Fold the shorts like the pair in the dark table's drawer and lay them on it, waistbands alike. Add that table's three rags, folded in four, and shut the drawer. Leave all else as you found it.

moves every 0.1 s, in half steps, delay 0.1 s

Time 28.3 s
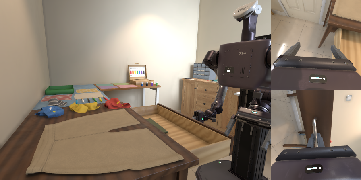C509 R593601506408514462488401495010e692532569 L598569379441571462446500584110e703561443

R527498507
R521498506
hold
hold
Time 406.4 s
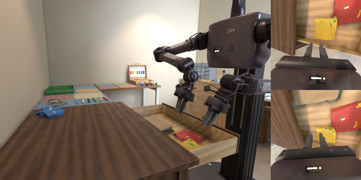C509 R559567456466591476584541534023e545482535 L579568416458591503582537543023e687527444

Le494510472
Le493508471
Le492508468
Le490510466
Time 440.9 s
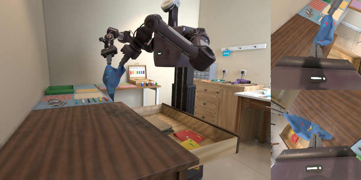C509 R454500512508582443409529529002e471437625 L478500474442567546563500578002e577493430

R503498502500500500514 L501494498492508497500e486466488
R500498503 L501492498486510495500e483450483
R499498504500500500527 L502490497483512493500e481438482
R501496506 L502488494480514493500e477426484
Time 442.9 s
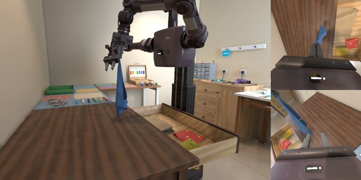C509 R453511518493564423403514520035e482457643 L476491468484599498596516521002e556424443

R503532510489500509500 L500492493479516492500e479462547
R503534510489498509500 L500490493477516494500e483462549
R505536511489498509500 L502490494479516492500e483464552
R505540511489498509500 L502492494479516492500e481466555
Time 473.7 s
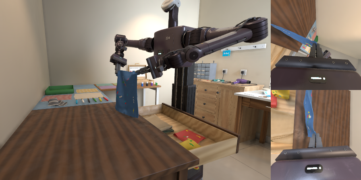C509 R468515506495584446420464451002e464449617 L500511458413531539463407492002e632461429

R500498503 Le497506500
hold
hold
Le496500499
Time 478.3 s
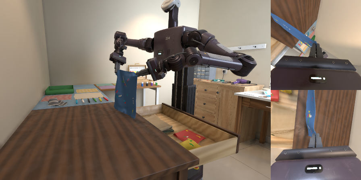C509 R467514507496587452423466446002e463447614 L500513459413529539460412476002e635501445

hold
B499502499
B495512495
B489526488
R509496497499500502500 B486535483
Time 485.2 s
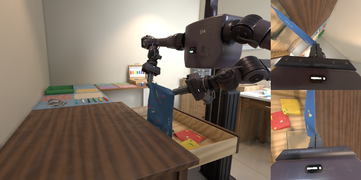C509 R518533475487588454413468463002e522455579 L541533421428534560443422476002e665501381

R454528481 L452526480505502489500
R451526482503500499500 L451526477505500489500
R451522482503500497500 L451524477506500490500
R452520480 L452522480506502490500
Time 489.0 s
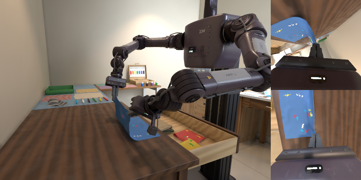C509 R471551458492591460410476463002e507460548 L495551403443544570420450467002e605508376

R528514520495500513500 L530514521
R531518519494500515500 L531516519499500502500
R531520519494500515500 L531520519498500504500
R529522519496502516500 L532522517e528508501
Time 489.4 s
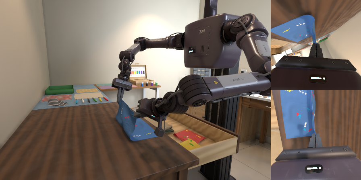C509 R478555462482588456414464464002e510462557 L502555407443543570421448467002e612511377

R528524516495502517500 L530522517498500504500
R529524514495500517500 L531524515
R528524511494500515500 L529524514498500504500
R526524511494502515500 L528524511497498503500
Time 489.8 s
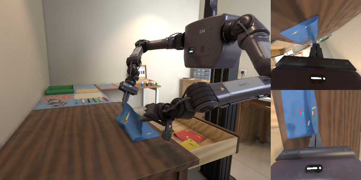C509 R484561465471584453419453466002e512466563 L508561410441543569423446468002e619513377

R526526511496502516500e505514509 L528526511497498501500
R526528511496500516500 L528526511497500503500
R522524509496500516500 L526526511497500503500
R522524509496502516500 L522524509497498501500
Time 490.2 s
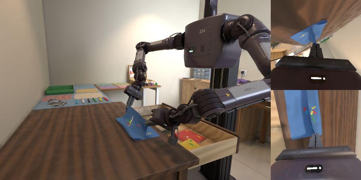C509 R488566467463579451424444468002e514470566 L513566412440543568424444468002e625515379

R518520509496502514500 L520522508497498501500
R518520509498502510500 L518520508497498501500
R517518507497502507500 L516516509498498499500
R515518506498500506500 L517516507
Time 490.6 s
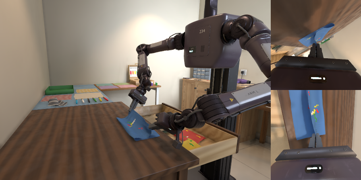C509 R492572468455574450428437470002e515474566 L517571414439544566424443468002e629516380

R515516506500500506500 L515516506499500497500
R515514506500502506500 L515516506499498497500
R513512505500502504500 L512512507498498499500
R509510504500502504500 L509508504498498499500
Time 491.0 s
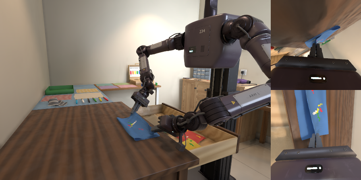C509 R495575469452573451430435471002e515476566 L519575415439545565424444468002e632516381

R506508502 L507506503
R506504502498500504500 L506506502
hold
R502500501
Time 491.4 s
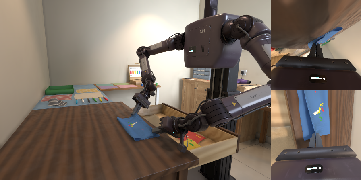C509 R495576470450571451432433472002e515478565 L520576415439546564424444468002e632517381

hold
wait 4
R500498500
hold
hold
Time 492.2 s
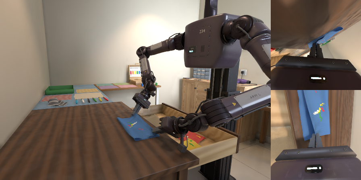C509 R495576469450571451432433472002e515478565 L520576415439546564424444468002e632517381

hold
R500498500500500500510 L500498500498500499510
R498496499 L498496499
R496494498 L496496498
R496494500500500500514 L496496498500500500514
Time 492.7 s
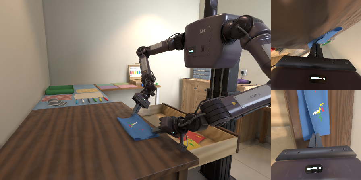C509 R495576469450572451431433472002e515477565 L519576415439547564424444468006e632516381

R499492502 L500494500
R503490503 L503492499
R508488506 L509490495
R513486510 L515488491
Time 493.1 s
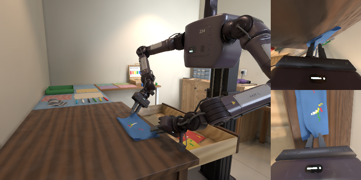C509 R494574469451572451431433471016e516476566 L519575414439547564424444468016e632516380

R518484514 L520488489
R519482517 L522488488
R518484514 L520490489
R512488512 L515492491
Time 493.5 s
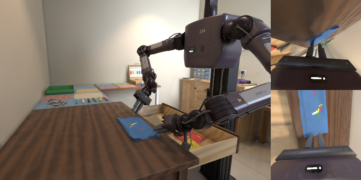C509 R499570473451572451431433472016e517475570 L524572411439547564424444468016e636514379

R508494508 L510496496
hold
hold
hold
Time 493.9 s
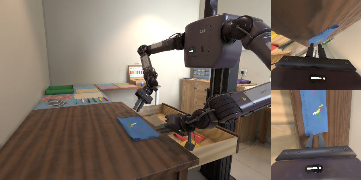C509 R499570473451572451431433471016e518474571 L525572410439547564424444468016e637513379

hold
R499496497501504498500 L501494503496502500500
R496492494500510496503 L502492505491506501503
R495488491499516491500 L505490509487508501500
R494486489498520488505 L507488509482508501505
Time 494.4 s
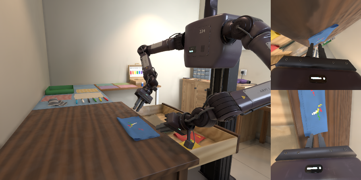C509 R498569472450573454428435475016e517474570 L525571411441549563423442473016e637512377

R492484488498524488500 L506486511480510502500
R492484488499526487508 L505486513478512502500
R491484485499524487500 L505486513478512502500
R491486485499524487500 L503486514478512502505
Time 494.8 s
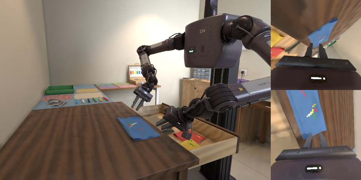C509 R496565469450577462419442490024e515476565 L526568413445559559422438489021e637509375

R491488485499526487500 L503488514478512502500
R491488485499526487504 L503490514478512502500
R494490484499526487500 L502490516476512501500
R494490484499526487500e488512452 L502492516476512501504
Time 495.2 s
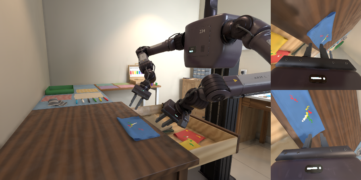C509 R494563465451582471413451507028e513480558 L526566416449568553423437507026e635508373

R495492485500526485500e488508452 L500492515478512502500e480496492
R494494484499526487505 L499494517478512502503e477496493
R494496482499526487500 L498494516478512502500
R494498482499526487500 L498496516478512502500
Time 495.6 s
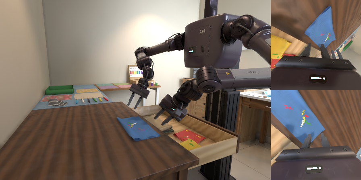C509 R492561462455587479411461525033e511482547 L526565420453576544425439525033e631507372

R496498483499524487500 L497498518478512502500
R496498483499524487503 L497500518476512501503
R495500481499524487500 L495500517475512503500
R496502479498524488500 L495502517475512503500
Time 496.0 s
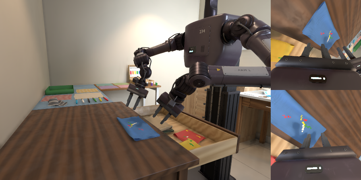C509 R491561457462591487414471542036e510483538 L525564423456583534429444543036e625509373

R496502479498524488500 L497502518475514503500
R496502479498522488500e498492458 L496502520473514502500
R496504479498522488500e494478456 L493502521473514502500
R496504479498524488503e497480455 L491502522475512503503
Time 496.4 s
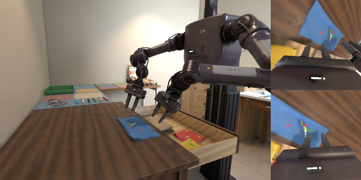C509 R490562452469595492421479557036e510482529 L524565427457588522435454560036e618511375

R497504477499524487500e499484454 L493504523476512501500
R497506475499522487504e501482455 L493504523474512500504
R497508475498522488500e504484454 L492506525473514502500
R497508477498524488500e506484455 L489506526475514503500
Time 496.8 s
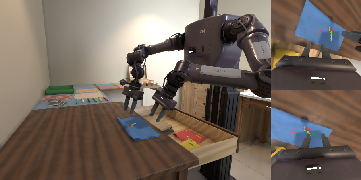C509 R488564445478598496432488573040e510478519 L521567433458590507444468576040e609514379

R499508476498524488500 L489506526475512503500
R498510473498522488500 L489506526473512502500
R498512473499522487500 L490508528473514502500
R497512475498522488504 L489508528475514503504
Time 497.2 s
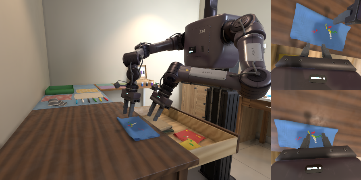C509 R488567440486599498444494583040e513478509 L519569437456590495451481585040e600516386

R501514477498522488500 L489510526478512502500
R501514477498520490500 L490508524478510502500
R499510480499516493500 L493506521482508501500
R501506487498512495500 L495504517488506502500
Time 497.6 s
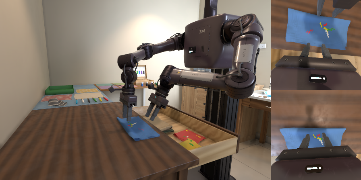C509 R487570434495600499459499591044e517480500 L516571443454587482460498592044e594517391

R502502494499506497500 L496502509494504500500
hold
L504500502500500500500
hold
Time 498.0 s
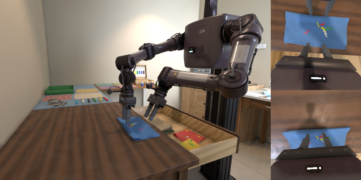C509 R487571433497600499461500592044e518480498 L515572444454587480462500592044e592517393

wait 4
R503498503
hold
R503498503
R503498503
hold
hold
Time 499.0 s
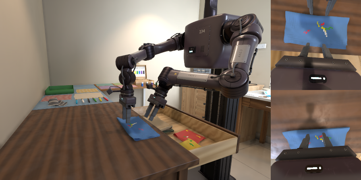C509 R487571433496600499461500592044e518480499 L515572444454587481462500592044e592517392

R503502503 L500500500
R504506502 L497504501
R502510501 L497510501
R504514502 L497512501
R503516503 L496512500
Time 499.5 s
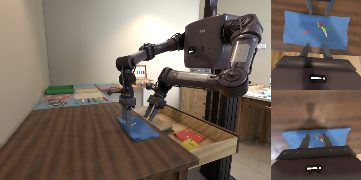C509 R487573433497600499461500592044e519481498 L515574444454587480461500592044e591515391

R502516501 L496514500
R502514501 L494514498e484484491
R504514502 L496512500e485484494
R503512503 L497510501
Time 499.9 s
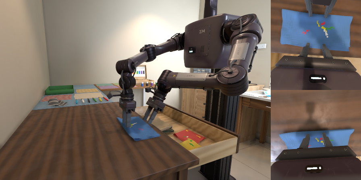C509 R487577433497600499461500592044e520483496 L513577444454587480461500592044e588512390

R503508503 L499508502
hold
hold
hold
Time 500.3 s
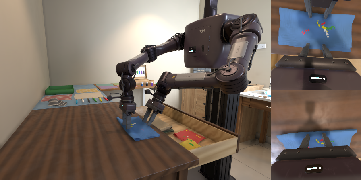C509 R487579433497600499461500592044e521483496 L513579444454587481461500592044e588512389

hold
R501500503
L502500501
hold
R504500502 L502500501
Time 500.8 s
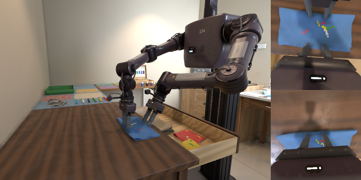C509 R487579433496600499461500592044e521484495 L513579444454587481461500592044e588512389

R503502503 L499502502
hold
R503500503
R503502503500500500490 L502502501500500500490
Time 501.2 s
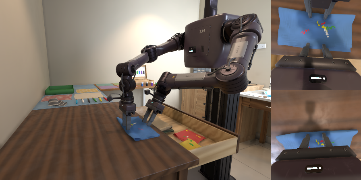C509 R487580433496600499461500592044e521484495 L513579444454587481462500592044e588511389

R503502503
R503502503 L500502500
hold
R503500503
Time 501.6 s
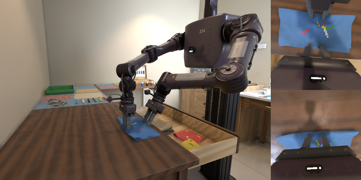C509 R487580433497600499461500592034e522484495 L512579444454587481462500592034e588511389

R501502503 L500504500
R501502503500500500490 L500504500500500500490
R503502503
R503504503
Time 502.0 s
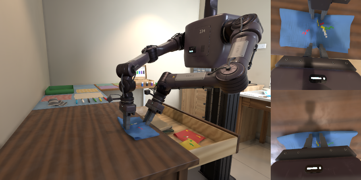C509 R487580433497600499461500592024e522484494 L512579444453586481462500592024e588511389

hold
R503504503500500500490 L502506501498500499490
hold
R503504503500500500497
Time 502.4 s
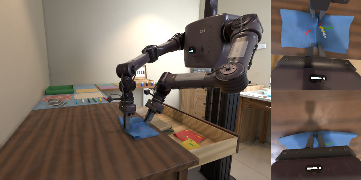C509 R487580433497600499461500592015e522484494 L512579444453586480462500592014e587511389

L503504499501500498500
hold
hold
L503506499
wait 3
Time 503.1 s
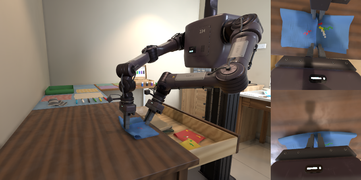C509 R487580433497600499462500592012e522484494 L512579444453586481462500592014e588511389

L503504499
hold
hold
R503502503 L503506499
hold
R503504503
hold
hold
hold
hold
hold
hold
hold
hold
hold
hold
hold
hold
hold
hold
hold
hold
R503506503
R503504503
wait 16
R503504503500500500494 L503504499498500499493
R503504503500500500494 L503506499498500499493
R503504503500500500494 L502506501500500500493
hold
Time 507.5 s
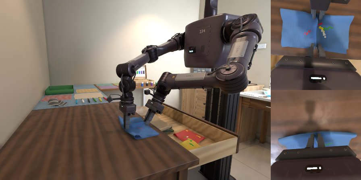C509 R487580433497600499462500592007e522484494 L512579444453586481462500592006e587511389

hold
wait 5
L504504500
hold
L502506501499500497495
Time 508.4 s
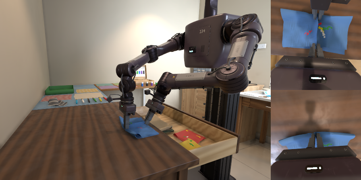C509 R487580433497600499462500592006e522484494 L512579444453586481462500592005e588511389

hold
hold
hold
hold
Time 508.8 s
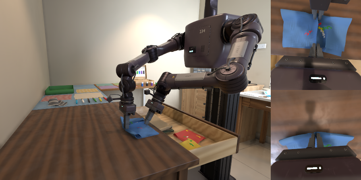C509 R487580433497600499462500592006e522484494 L512579444453586480461500592003e587511390

hold
hold
hold
hold
hold
hold
hold
L503506499
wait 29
Le510510502
Le528524505
Le539532510
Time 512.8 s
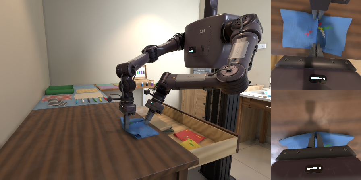C509 R487580433497600499462500592006e522484494 L512579444454586481461500592003e591514390

L502506501500500500500e541530511
Le537526511
Le534524512
Le531522513
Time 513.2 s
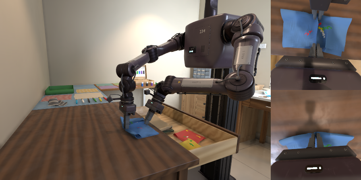C509 R487580433497600499462500592006e522484494 L512579444454586481461500592003e599520393

Le529518514
Le526518515
Le522516515
R503502503 L503504499
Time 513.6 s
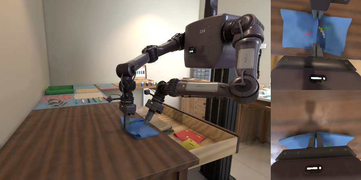C509 R487580433497600499462500592006e522484494 L512579444453586481461500592003e605524396

R503498503500498500500 L504502500
R503492503501498498500 L504496500501498498500
R503486503501498498490 L504490500
R503480503501498498500 L502484501498498499500
